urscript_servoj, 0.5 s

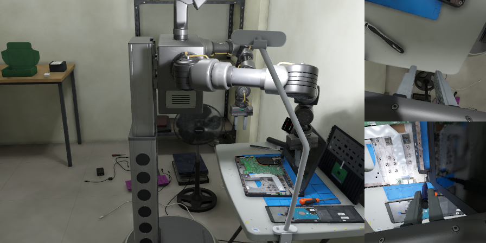R joints 95 31 -117 101 -65 -4 63, 523 -250 148, 6 -2 -100, 99 10 5, 11. L joints 89 30 -119 128 -66 -18 97, 373 216 115, 0 0 -100, -100 -5 0, 33. Torso joints 730. Base. Camera -1 -1473 803, 4 93 -36, 100 -4 1
servoj([1.6581, 0.5473, -2.0389, 1.7715, -1.1379, -0.0670, 1.1068]) # right
rq_move(229) # right
servoj([1.5582, 0.5223, -2.0800, 2.2277, -1.1559, -0.3125, 1.6897]) # left
rq_move(178) # left
set_torso([0.730])
set_base([0.000, 0.000, 0.0000])

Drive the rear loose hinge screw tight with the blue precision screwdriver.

servoj([1.6618, 0.5406, -2.0701, 1.7858, -1.1140, -0.0896, 0.8340]) # right
rq_move(254) # right
servoj([1.5584, 0.5221, -2.0801, 2.2285, -1.1562, -0.3133, 1.6910]) # left
set_base([0.000, 0.000, 0.0002])
